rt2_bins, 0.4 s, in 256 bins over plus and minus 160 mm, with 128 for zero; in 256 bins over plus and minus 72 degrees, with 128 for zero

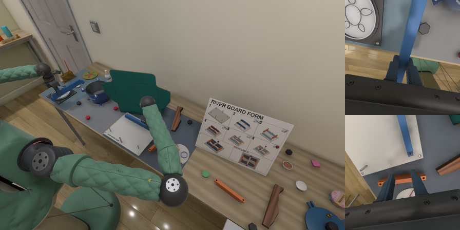R 545 -471 140, 1 0 -100, 96 -27 1, 35. L 571 338 160, 1 0 -100, -23 -97 0, 17. Base. Camera -55 -862 1039, 62 24 -75, 36 -93 -1

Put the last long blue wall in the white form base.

0 104 89 137 128 128 124 173 87 114 163 128 128 144 254 128 128 128
